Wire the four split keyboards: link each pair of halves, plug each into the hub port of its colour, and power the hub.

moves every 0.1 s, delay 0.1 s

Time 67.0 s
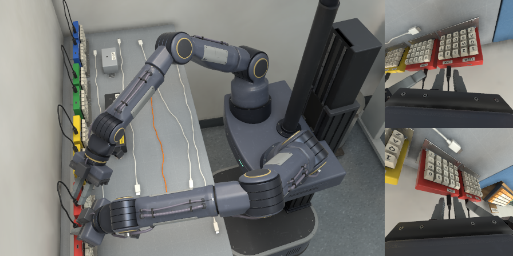C552 R419750379457571444579500439020e489693475 L422750359432571519473500404020e539693354

R515485526507495501500 L525485499494505496500
R519487539513490501500 L533487501489509493500
R520492549517487502500 L536492504486512491500
R520496558520485502500 L538496505484514489500
R520498562521484502500 L539497505483514488500e514484508
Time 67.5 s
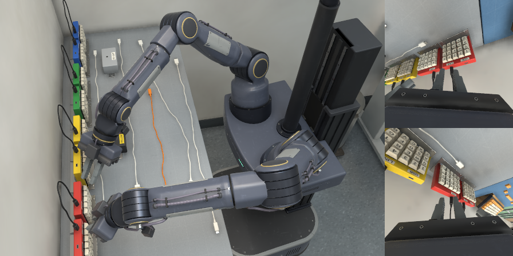C552 R427744394462579452586511450020e493682487 L436744358441579516461489409020e548685356

R519499566521484502500 L540498505483514488500
R519500567521484502500 L541499504483514488500
R519501566521484502500 L540500504483515488500
R519501565522484502500 L540500504482515488500
R520501566523483502500 L541500504482515488500
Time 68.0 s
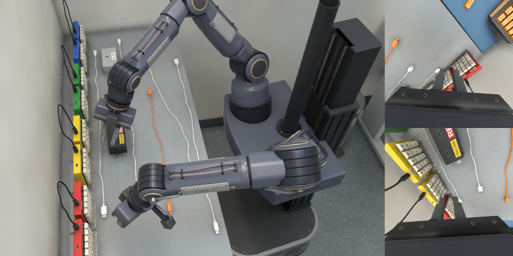C552 R437744428469592474595528485020e500672505 L457744360462593501435474429020e557675361

R520501568524483502500 L542500503481516488500
R519501567523483502500 L541501503481516487500
R518502566523483502500 L540501503482515487500
R519502566523483502500 L540502503482515487500
R519502565523483503500 L541502502482515488500
